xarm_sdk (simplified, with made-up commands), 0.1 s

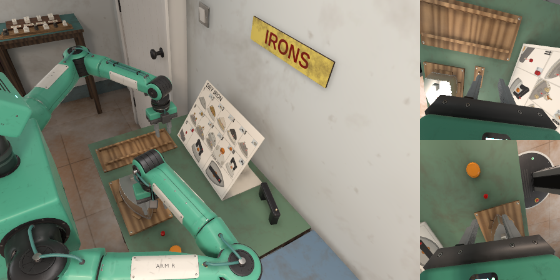R 382 -61 98, 1 1 -100, -99 15 -1, 56. L 549 231 139, 0 1 -100, 100 -2 0, 39. Base. Camera 201 -642 936, 41 62 -67, 85 -52 4
right.set_servo_cartesian([381.6, -60.6, 97.6, -179.7, 0.3, -98.6])
right.set_gripper_position(436)
left.set_servo_cartesian([548.5, 231.2, 139.0, 179.8, -0.3, 89.0])
left.set_gripper_position(299)
base.move(0.0, 0.0, 0.0)

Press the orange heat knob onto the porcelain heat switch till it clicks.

right.set_servo_cartesian([387.1, -122.9, 76.9, -179.7, 0.3, -101.6])
left.set_servo_cartesian([548.4, 231.2, 139.0, 179.8, -0.3, 89.0])
